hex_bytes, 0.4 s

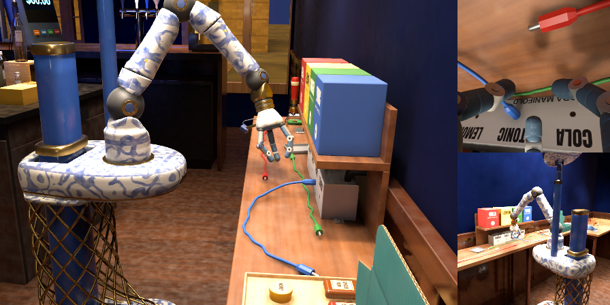R 161 414 1324, 27 90 -34, 83 -4 56, 41, tips 0 -29 146, 25 14 146, -25 14 147. Base. Camera 503, 0 29 96, 100 -1 0

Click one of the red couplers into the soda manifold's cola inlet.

9D1873727A087B6D03B59800800800800800800800800800800800800
